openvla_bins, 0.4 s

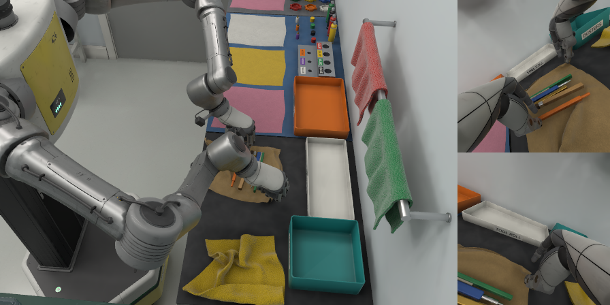R 122 109 1196, 8 51 86, 95 21 -22, 18, tips 15 28 134, 17 75 136, 7 47 80, -11 43 71. L 37 -12 1317, 2 70 71, -99 -10 13, 4, tips 16 -36 134, 17 -65 136, 7 -47 80, -11 -44 71. Base. Camera 1036, 0 -64 -77

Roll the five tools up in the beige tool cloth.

128 128 128 128 128 128 43 128 128 128 128 128 128 128 128 128 128 128 128 128 126 125 128 128 128 8 128 128 128 128 128 128 128 128 128 128 128 128 128 128 128
